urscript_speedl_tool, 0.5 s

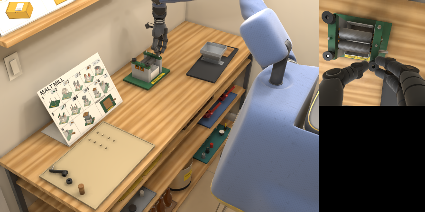R 6 1130 1920, -1 100 0, 47 0 89, 12, tips 0 -18 176, 15 16 177, -15 18 177. Base. Camera 1297, 0 63 78, 100 -1 0

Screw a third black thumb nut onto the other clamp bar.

speedl(in_tool([0.001, 0.000, 0.027, 0.00, 0.00, 0.00]), a=5)
rq_move(255)
set_thumb([0.000, 0.004, -0.002])
set_index([0.000, -0.002, -0.001])
set_middle([0.000, -0.003, -0.001])
set_base([0.000, 0.000, 0.000])
